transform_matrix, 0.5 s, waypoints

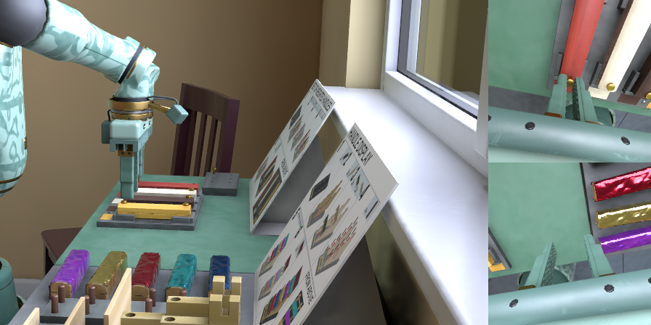R 338 -328 127, 0 0 -100, -23 -97 0, 39. L 388 72 67, 0 0 -100, -23 -97 0, 10. Camera 235 -1672 460, 21 95 -21, 98 -21 4
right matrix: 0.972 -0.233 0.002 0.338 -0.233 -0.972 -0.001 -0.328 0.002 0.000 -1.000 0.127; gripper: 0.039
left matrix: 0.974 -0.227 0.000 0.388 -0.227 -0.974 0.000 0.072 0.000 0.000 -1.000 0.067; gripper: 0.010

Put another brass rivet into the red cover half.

left matrix: 0.974 -0.227 0.001 0.387 -0.227 -0.974 -0.001 0.072 0.001 0.000 -1.000 0.054; gripper: 0.000
